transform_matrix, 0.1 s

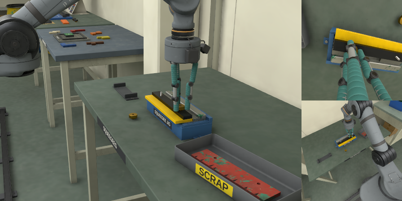R 651 -49 84, 0 0 -100, -84 55 0, 25. Base. Camera 181 -938 467, 36 86 -35, 92 -39 0
matrix: -0.549 -0.836 -0.001 0.651 -0.836 0.549 0.001 -0.049 0.000 0.001 -1.000 0.084; gripper: 0.025
base: 0.000 0.000 0.000

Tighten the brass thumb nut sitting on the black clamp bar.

matrix: -0.556 -0.831 -0.001 0.651 -0.831 0.556 0.001 -0.049 0.000 0.001 -1.000 0.084; gripper: 0.036
